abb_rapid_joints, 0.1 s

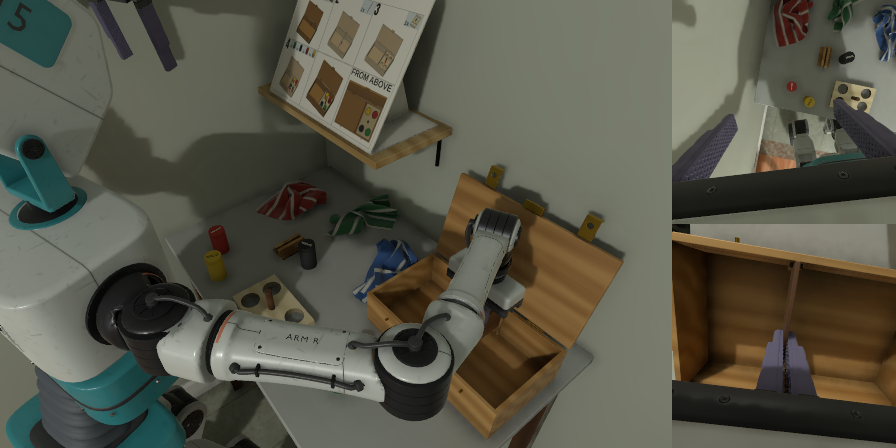R joints 89 72 -92 77 -90 87 -155, 465 -523 88, 0 0 -100, 34 94 0, 4. L joints 158 24 -117 70 138 -110 41, 404 180 528, 17 0 -98, 0 -100 0, 128. Torso joints 322. Base. Camera -99 -638 818, 61 46 -64, 57 -82 -5
T_ROB_R: MoveAbsJ [88.6,71.8,-91.7,76.7,-89.6,87.1,-155.4], vmax, fine, tool0;
T_ROB_R: g_MoveTo 3.7;
T_ROB_L: MoveAbsJ [158.5,24.3,-117.2,70.0,138.3,-109.7,41.2], vmax, fine, tool0;
T_ROB_L: g_MoveTo 128.0;
Set_torso [321.9];
Set_base [0.0,0.0,0.0];

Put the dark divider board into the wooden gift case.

T_ROB_R: MoveAbsJ [87.0,71.8,-92.0,76.9,-89.8,85.0,-155.3], vmax, fine, tool0;
T_ROB_R: g_MoveTo 0.2;
Set_base [-0.2,0.0,0.0];
